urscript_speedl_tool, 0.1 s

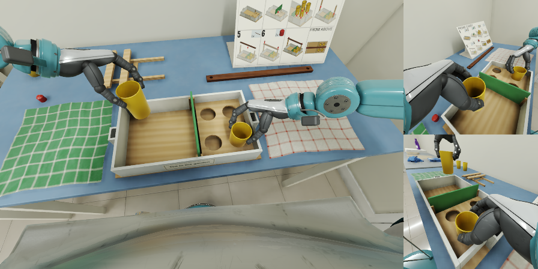R 115 404 226, -45 82 -36, -63 0 77, 50, tips 15 12 124, 22 78 125, 4 78 125. L -173 293 273, 52 82 -25, -43 0 -90, 50, tips 15 -11 124, 21 -77 125, 4 -77 125. Base. Camera 489, 0 88 47, 100 0 0

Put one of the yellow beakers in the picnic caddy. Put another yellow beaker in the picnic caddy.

speedl(in_tool([-0.003, -0.003, -0.003, 0.00, 0.00, 0.00]), a=5) # right
rq_move(129) # right
set_thumb([-0.004, -0.036, 0.002]) # right
set_index([0.000, 0.030, 0.000]) # right
set_middle([0.002, 0.015, 0.001]) # right
speedl(in_tool([0.000, 0.000, 0.000, 0.00, 0.00, 0.00]), a=5) # left
rq_move(160) # left
set_thumb([0.000, 0.000, 0.000]) # left
set_index([0.000, 0.000, 0.000]) # left
set_middle([0.000, 0.000, 0.000]) # left
set_base([0.000, 0.000, 0.00])
